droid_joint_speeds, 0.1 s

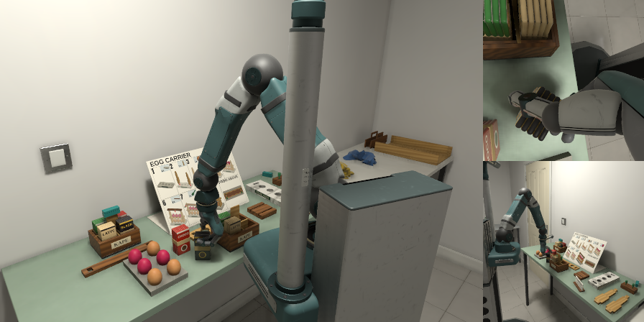R joints -38 28 128 25 157, 383 252 84, 29 53 -80, -38 -70 -60, 0, tips 78 35 107, 21 43 118, 5 42 111. Torso joints 721. Base. Camera -508 452 692, 88 -34 -34, -36 -93 0

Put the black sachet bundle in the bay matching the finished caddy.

[0.01, 0.01, -0.01, -0.01, -0.01, 1.00, 0.000, 0.000, 0.000, 0.000, 0.000, 0.000, 0.000, 0.005, 0.010, 0.000, 0.000, 0.000, 0.00]
